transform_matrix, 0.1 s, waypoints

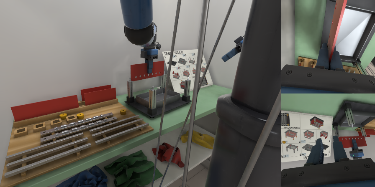R 432 -361 251, 47 53 -70, -75 66 0, 26. L 557 26 173, 0 0 -100, -90 -43 0, 7. Base. Camera -283 260 362, 91 -20 -35, -22 -98 0
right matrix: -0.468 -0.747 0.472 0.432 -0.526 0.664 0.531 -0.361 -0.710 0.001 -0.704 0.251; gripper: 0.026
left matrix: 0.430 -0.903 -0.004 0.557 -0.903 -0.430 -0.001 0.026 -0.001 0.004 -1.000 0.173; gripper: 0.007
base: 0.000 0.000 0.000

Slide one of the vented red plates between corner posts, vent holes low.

right matrix: -0.457 -0.753 0.473 0.432 -0.532 0.658 0.533 -0.361 -0.713 -0.009 -0.702 0.252
left matrix: 0.430 -0.903 -0.003 0.557 -0.903 -0.430 -0.001 0.026 -0.001 0.003 -1.000 0.164; gripper: 0.000
